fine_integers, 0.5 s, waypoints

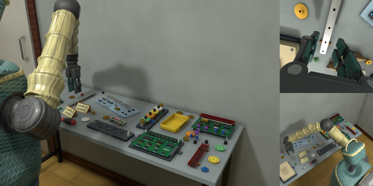R 728 192 97, 0 0 -100, -12 -99 0, 44. Base. Camera -483 -908 715, 82 43 -38, 46 -89 0
72817,19192,9718,-31355,1868,-23,4385,0,0,0

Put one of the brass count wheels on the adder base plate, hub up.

78418,27397,6748,-31302,1634,-126,4386,20,0,-4
